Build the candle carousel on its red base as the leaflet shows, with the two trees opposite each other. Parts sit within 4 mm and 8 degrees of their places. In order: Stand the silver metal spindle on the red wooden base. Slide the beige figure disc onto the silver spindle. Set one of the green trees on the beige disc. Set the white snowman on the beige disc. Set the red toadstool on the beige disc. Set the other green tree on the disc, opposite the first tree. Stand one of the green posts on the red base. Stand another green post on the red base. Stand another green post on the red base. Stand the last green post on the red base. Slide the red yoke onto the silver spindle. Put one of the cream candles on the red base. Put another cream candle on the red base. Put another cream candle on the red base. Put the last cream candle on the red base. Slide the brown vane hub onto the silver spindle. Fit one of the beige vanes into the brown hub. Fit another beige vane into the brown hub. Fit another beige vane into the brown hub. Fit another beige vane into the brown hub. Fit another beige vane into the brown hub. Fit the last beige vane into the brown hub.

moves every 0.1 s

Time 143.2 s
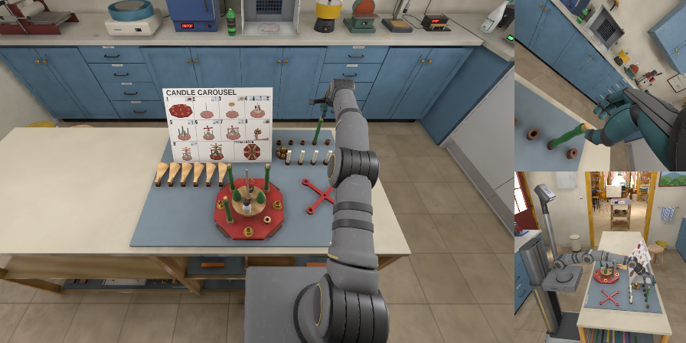C552 R569634433503599513518487597028t512519604i520560605m505560606e553590324 E500552

hold
hold
hold
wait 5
R499508500
R498517501t500503500i500498500m500497500
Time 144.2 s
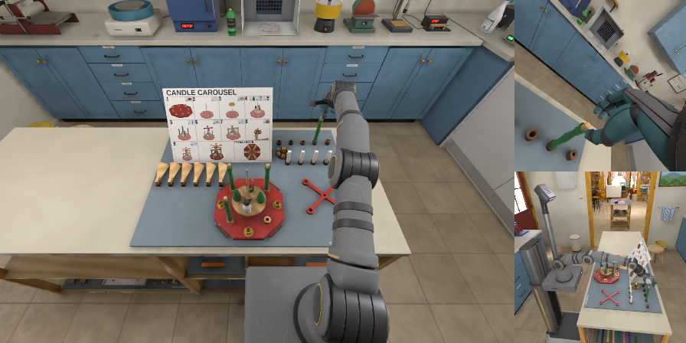C552 R570635434502599513518486597028t512519604i520560605m505560606e554591324 E500552

R498524501t500505500i500495500m500494500
R499525500
R500518500t500505500i500495500m500494500
Rt500504500i500495500m500494500
Rt500504500i500495500m500494500
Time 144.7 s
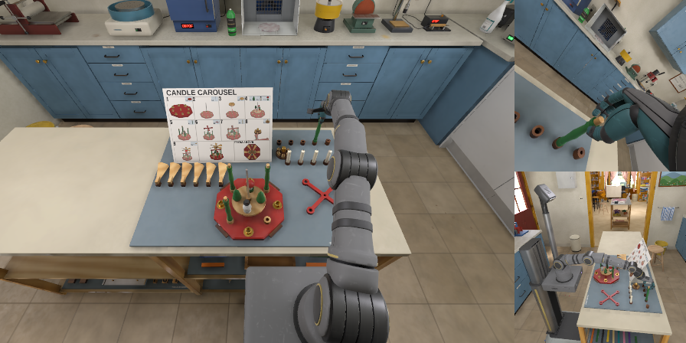C552 R569643434502599513518486597015t513525604i520554605m505552606e553593325 E500552

Rt500504500i500495500m500494500
Rt500499500i500495500m500499499
Rt500502500i500499500m500498499
R500499500t501507498i499498499m500497498
R500490500t501512497i499498499m500495498
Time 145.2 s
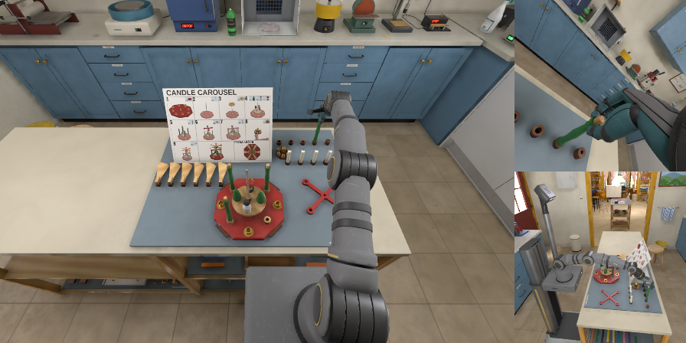C552 R569643434502599513518486597012t513525605i520550606m505549606e553593325 E500552

R500480499t501509497m500496498
R499468496500502499500i499496499m500495499
R495461490499506497500m500495498
R488457478498511495500t500508498
R481455465497515494500
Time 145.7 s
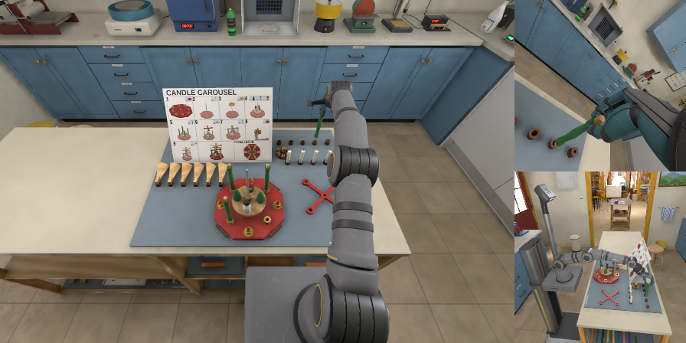C552 R568633432505599512522487597010t513526604i520550606m506549606e551586322 E500552

R475459452496517494500t500510498m499495498
R472465444495518495500t501511497i500495498
R468475439495518497500t501512497m499494498
R466484437495518499500
R463493437496517500500
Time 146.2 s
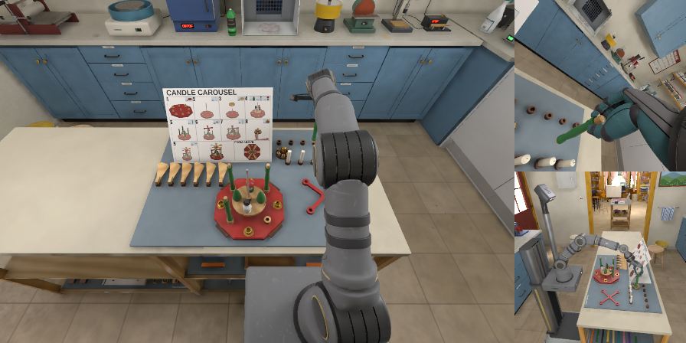C552 R556620412513599506542489590009t513527605i521550605m505549606e535563307 E500552

R462500437496516501500
R460505438497514502500
R460508438498514503500
R460509437499513503500
R461509437500513502500
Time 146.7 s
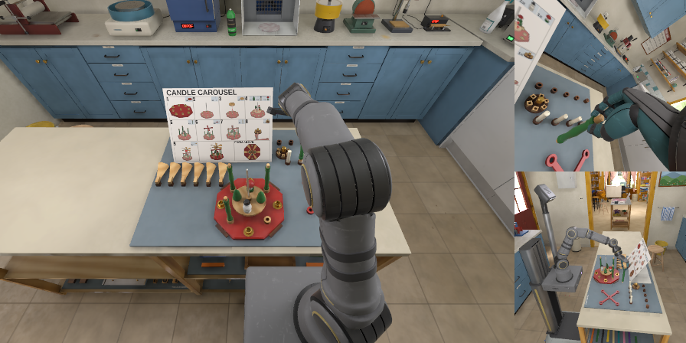C552 R541621387510599501560493580009t513528605i521550605m505548606e528553289 E500552

R462507436501514501500
R463506435502514501500
R463505435503514500500
R464505434503514500500
R465506434503513499500
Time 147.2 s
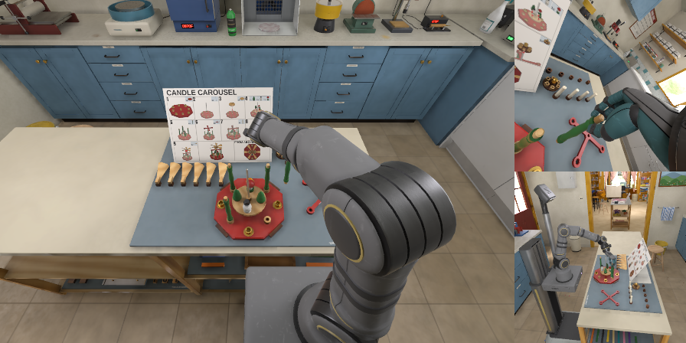C552 R526624363509600503573492568009t513528605i521550605m505548606e533548275 E500552

R466507434504513499500
R468512436504513499500t500510497i498494498
R471516440504513499500
R477521452504512499500
R484523466503509499500
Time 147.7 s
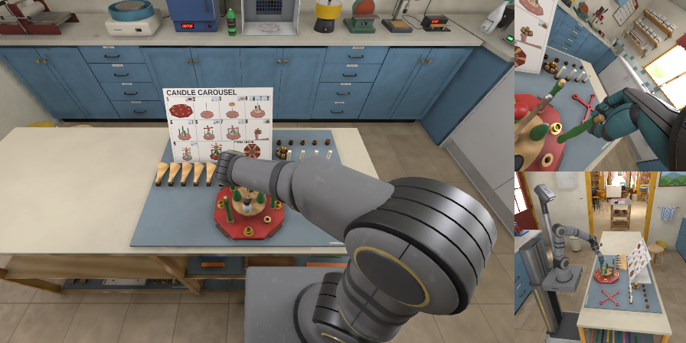C552 R515628341510599507583488555009t513528605i520550605m505548606e536547270 E500552

R491519481502506499500
hold
hold
hold
hold
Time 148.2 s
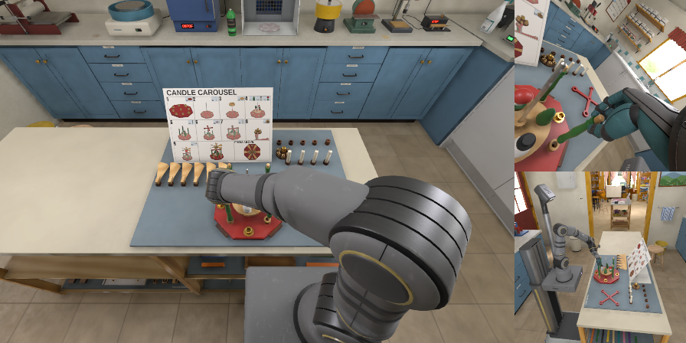C552 R512633334512599509586486549009t513528605i520550605m505548606e533547270 E500552

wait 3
R501500501
hold
hold
R500502502498500502500
R499505503496500503500
R500508503
R500510502
R501512501
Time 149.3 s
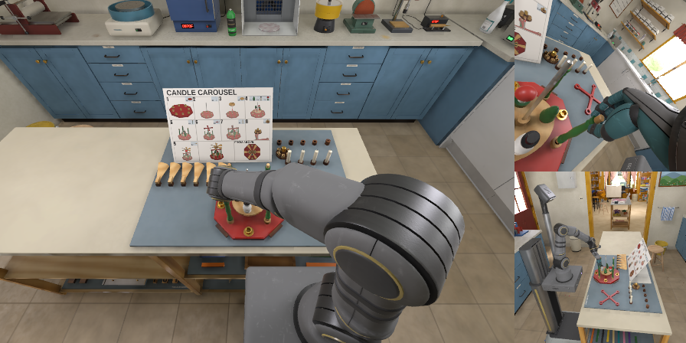C552 R511636334509599505586489549009t513528605i520550605m505548606e532547271 E500552

R501513500500501501500
R501510500
hold
hold
hold
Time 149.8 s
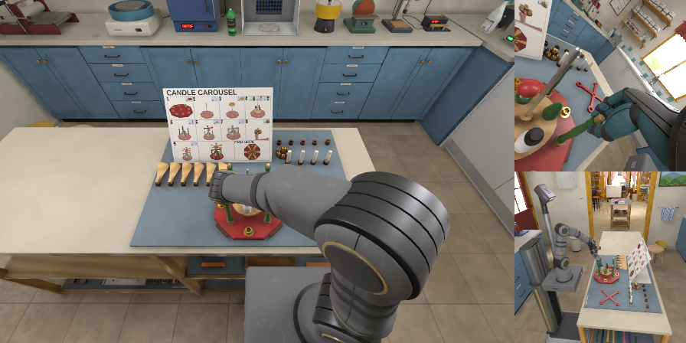C552 R511639334509599505587490549009t513528605i520550605m505548606e530548272 E500552

R501501501
Rt500508497i499495498m500497498
Rt500503499i500498499m500499499
Rt500499500i500501500m500501500
Rt500499500i500502500m500501500
Rt500498500i500502500m500502500
Rt500498500i500503500m500503500
Rt500495500i500506500m500508500
Rt500495500m500508500
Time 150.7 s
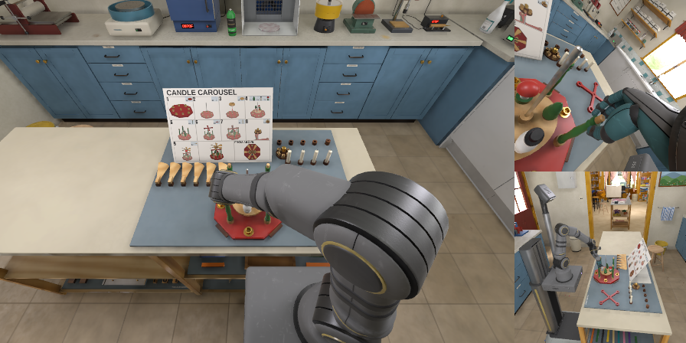C552 R511639334509599505587490549015t513525605i521554605m504551605e530548272 E500552

Rt500497500i499503500
Rm501502500
hold
hold
R501487501
R501475501499499500500
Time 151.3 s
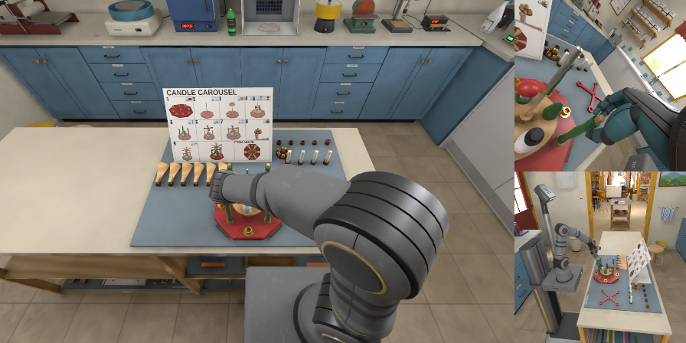C552 R511639334509599505587490549024t512521605i520558605m505558605e530548272 E500552

R502465502499498500500
R505463505498496501500
R513468513496491502500
R522476523493486503500m500501500
R531488533491481504500
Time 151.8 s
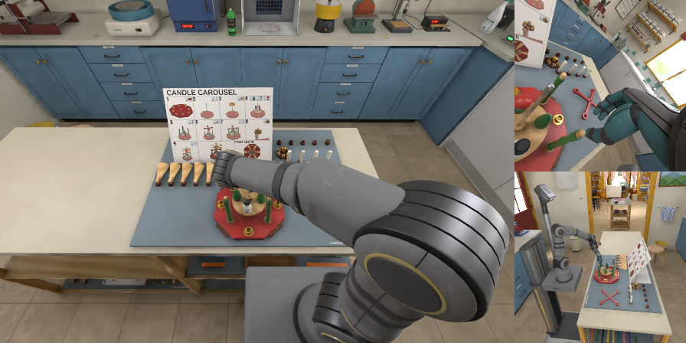C552 R514626337507600502583493556024t512521605i520558605m505558605e539546268 E500552

R538500540490478504500
R541512542490477503500
R543520542490476502500t500499500i500501500
R542527539491476502500
R541531536492475502500
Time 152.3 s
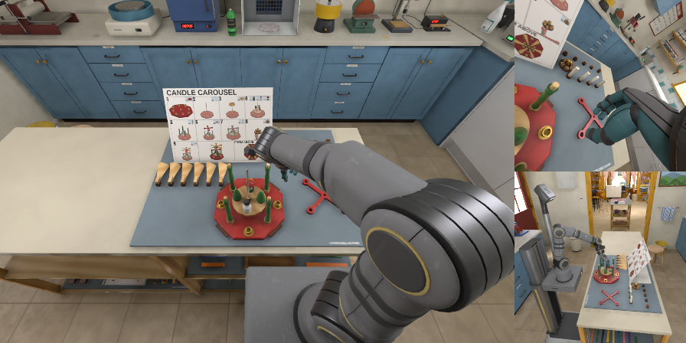C552 R528630352504599489562506578025t512520605i520558605m506558605e540546270 E500552

R539534531493475502500
R537534527494475502500
R534532523495475502500
R531529520497475502500
R527525516498475502500
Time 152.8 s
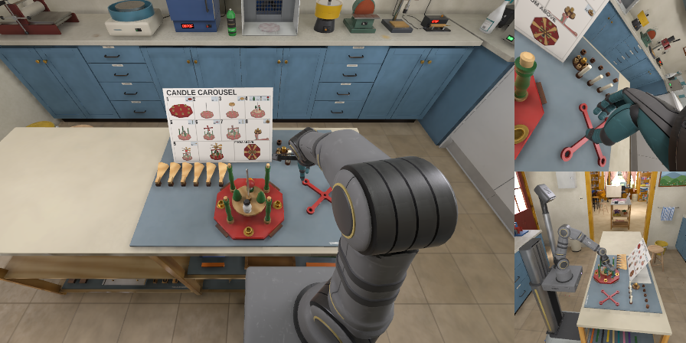C552 R542643362506598481533516593026t512520605i520559605m505558605e535549280 E500552

R525521513498475502500
R523518511498475502500
R522516509499476502500
R521514507499476502500
R520512506500476503500
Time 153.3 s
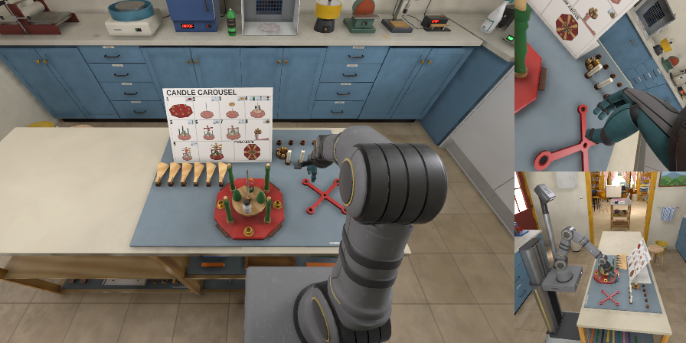C552 R551650366510598481501519598026t512520605i520559605m505558605e540551288 E500552

R520512504500475503500
R521512503501474504500
R523513503502474504500
R524513502503474505500
R526515502505475506500
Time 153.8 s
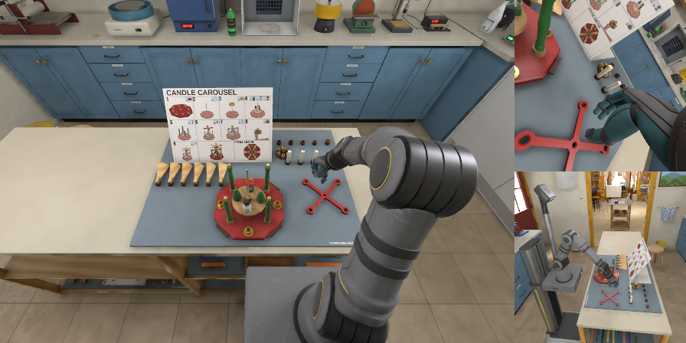C552 R559655368511598485468517593026t512520605i520559605m505558605e553554293 E500552

R527517501505475506500
R528520501506475507500
R528523500507476508500
R524527499507478509500
R519528499506481509500
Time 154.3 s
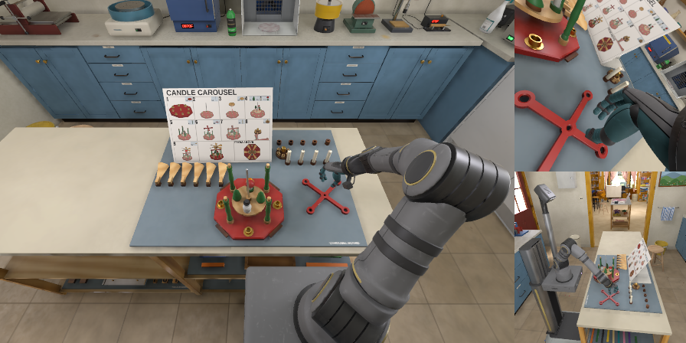C552 R568662368506600494441508580026t512520605i520559605m506558605e570562296 E500552

R512521499505487506500
hold
hold
R501501500500499500500
hold
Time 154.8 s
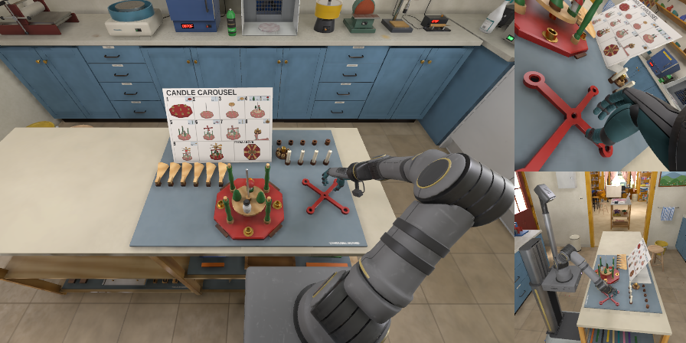C552 R572669368500600500429500571026t512520605i520559605m505558605e578568297 E500552

hold
hold
R500500500
hold
hold
R499500500
hold
hold
R500500500
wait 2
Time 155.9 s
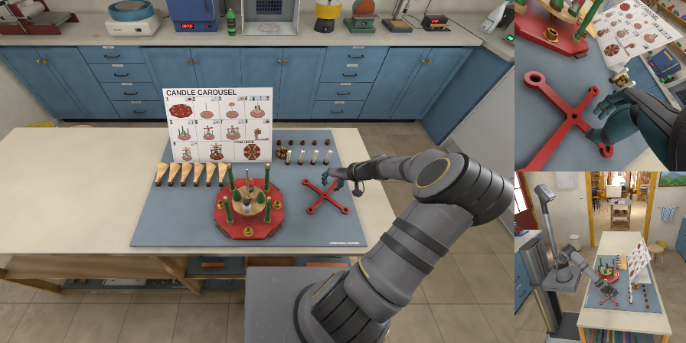C552 R572669368500600500429500571026t512520605i520559605m506558605e577568297 E500552

R501507499
R502514499t500503500i500498500m500497500
R502519499t500506500i500495500m500495500
R502520500m500495500
R501514500t500505500i500495500m500494500
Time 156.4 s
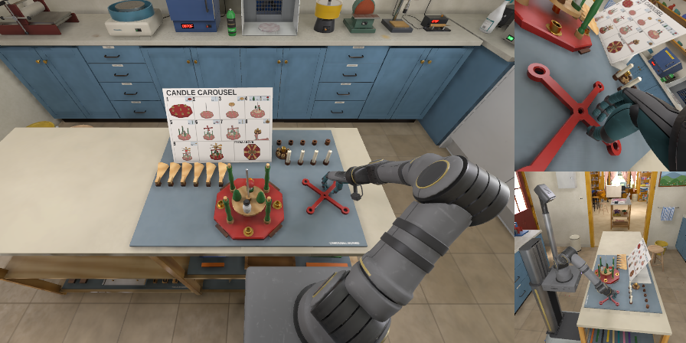C552 R572674368500600499429500571016t512525605i520554605m505554605e580571298 E500552

Rt500505500i500495500m500494500
Rt500505500i500495500m500494500
R500501500t500501500i500495500m500499500
Rt500504499i500499500m500497499
Rt501511496i499496498m499494497
R500499500t502518493i499493497m499491496
R500491500t502520492i498491496m499490495
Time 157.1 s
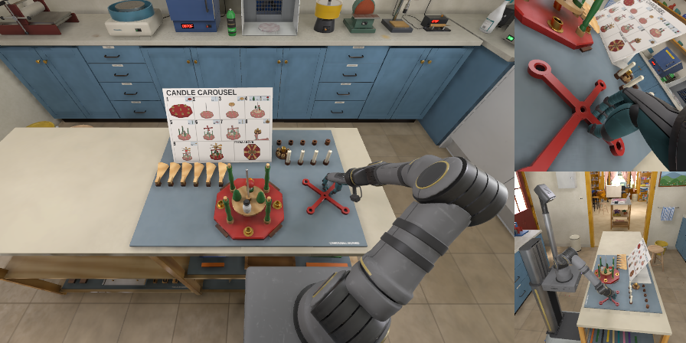C552 R572676368500600500429500571010t512528605i520550605m505550606e580572299 E500552

R499480500t502519493
R494468500
R486458498
R475451496
R466446495
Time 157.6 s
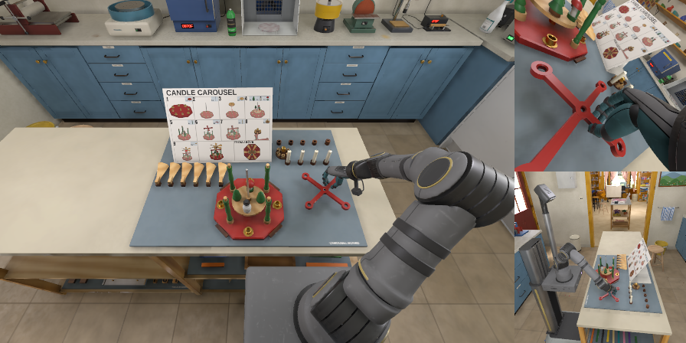C552 R569664367500600500429500571009t513529604i519550605m505550605e575565295 E500552

R459444493
R455444492
R452446492
R450448492
R448450491
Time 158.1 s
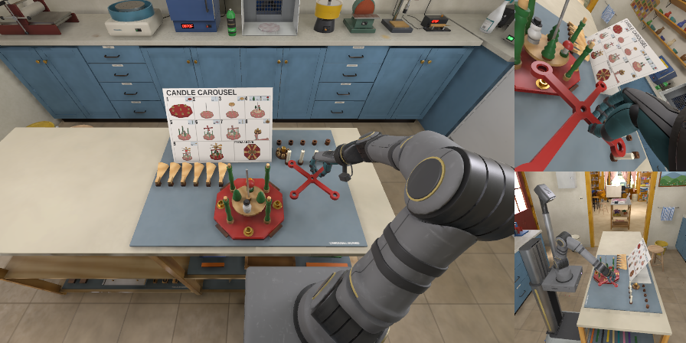C552 R552643364500600500429500571008t513529604i519550605m505550605e559552285 E500552

R447452491
R445454490
R444455490
R444455490
R444456490
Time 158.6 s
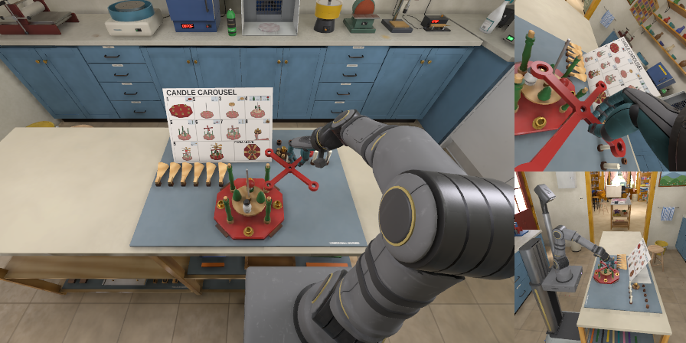C552 R531624361500600500429500571008t513529604i519550605m505550605e544547273 E500552

R442459489
R440465488
R439476488
R441487489
R453500491
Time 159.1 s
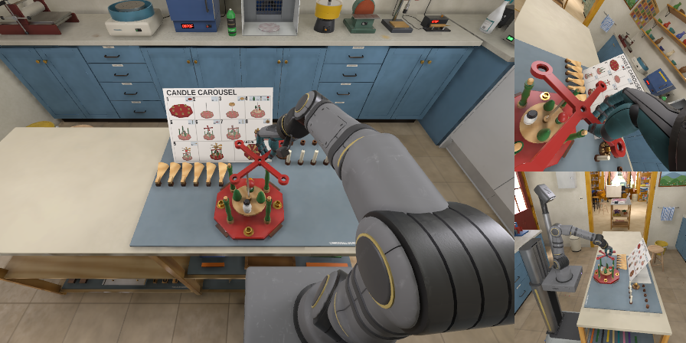C552 R508612356500600500429501571008t513529604i519550605m505550605e536546265 E500552

R468509494
R483510497
R493507499
Rt501518493m500491496
hold
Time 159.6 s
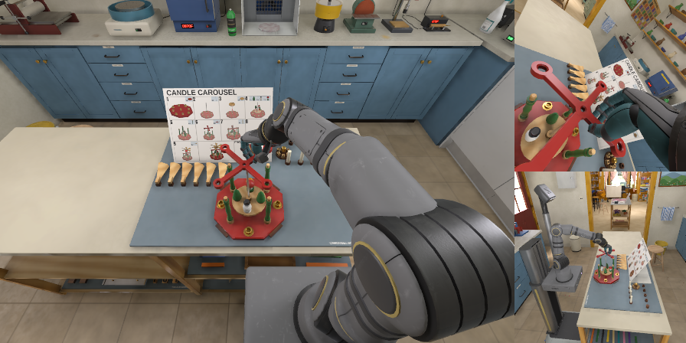C552 R499615354500600500429500571009t513529604i519550605m505550605e536546265 E500552

hold
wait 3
R502499501
hold
hold
hold
